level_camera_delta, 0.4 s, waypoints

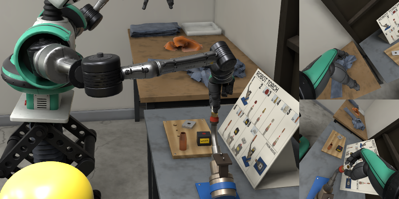R 191 511 1194, 2 100 2, 12 -2 99, 12, tips 14 33 125, 24 60 125, 6 59 126, -10 42 56, -22 42 51. L 28 314 1857, 0 100 0, -100 0 -9, 96, tips 15 12 123, 21 -106 124, 4 -106 125, -13 -107 122, -28 -104 102. Base. Camera 777, -1 38 93, 100 2 0

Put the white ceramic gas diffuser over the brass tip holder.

R500504500500500500488t501509498i499495498m500496498r500500501l500500500 L500500500 B500500500
